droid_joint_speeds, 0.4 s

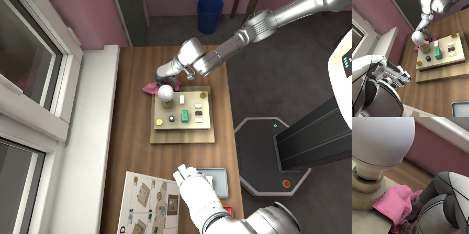R joints 21 27 -35 101 14 -69 48, 642 -176 49, 0 13 -99, 100 1 0, 0, tips 16 38 135, 25 53 135, 6 53 136, -11 52 131. L joints 28 65 -17 129 83 -74 -5, 533 269 285, 0 0 -100, -50 87 0, 104, tips 9 10 133, 25 -112 135, 6 -113 135, -11 -113 131. Torso joints 800. Base. Camera 578 290 871, 2 -37 -93, -100 0 -3

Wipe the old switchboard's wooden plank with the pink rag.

[-0.33, 0.05, -0.02, 0.43, -0.19, -0.13, 0.07, 1.00, 0.000, 0.000, 0.000, 0.000, 0.000, 0.000, 0.000, 0.000, 0.000, 0.000, 0.000, 0.000, 0.01, 0.00, -0.01, -0.01, 0.00, 0.00, -0.01, 0.00, 0.000, 0.000, 0.000, 0.000, 0.000, 0.000, 0.000, 0.000, 0.000, 0.000, 0.000, 0.000, 0.000, 0.000, 0.000, 0.000]
